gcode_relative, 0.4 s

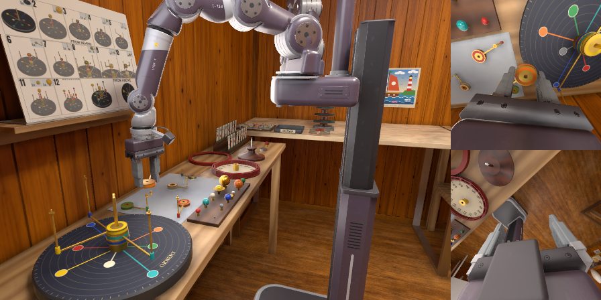R 177 -446 297, 0 0 -100, -47 -88 0, 94. L 433 402 146, 0 0 -100, 34 94 0, 44. Base. Camera -37 1040 426, 33 -91 -24, -94 -34 0

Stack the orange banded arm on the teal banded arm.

T1 G91 G1 X0.0 Y0.4 Z0.1
T2 G91 G1 X-8.2 Y57.8 Z26.8 A-0.1 B0.1 C-16.4 S34.0
